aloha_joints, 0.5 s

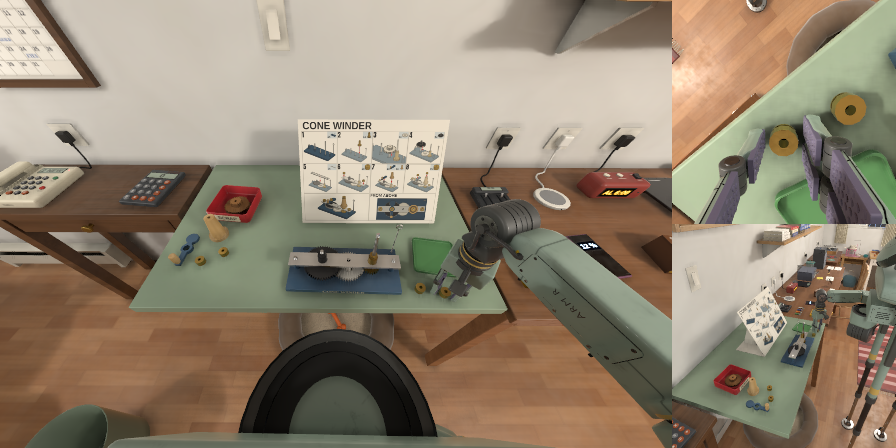R joints 112 95 -86 130 -84 90 -123, 476 -267 24, 0 0 -100, 63 78 0, 33. Torso joints 576. Base. Head 1 49. Camera 234 1 542, 66 1 -75, 1 -100 0
[1.956, 1.665, -1.507, 2.270, -1.458, 1.563, -2.149, 0.28, 0.576, 0.000, 0.000, 0.000, 0.015, 0.854]

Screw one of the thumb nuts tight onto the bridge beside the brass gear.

[1.957, 1.665, -1.508, 2.270, -1.461, 1.562, -2.150, 0.14, 0.576, 0.000, 0.000, 0.000, 0.013, 0.854]
